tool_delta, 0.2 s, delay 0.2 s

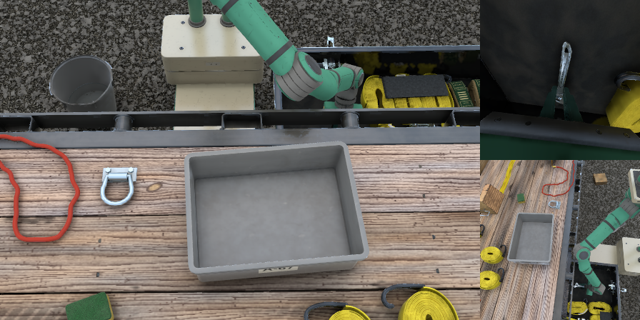R 321 1648 922, -8 88 -47, 100 5 -7, 17. Camera 1675, -1 88 47, 100 1 0

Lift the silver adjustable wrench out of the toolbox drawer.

R484495420500500500483
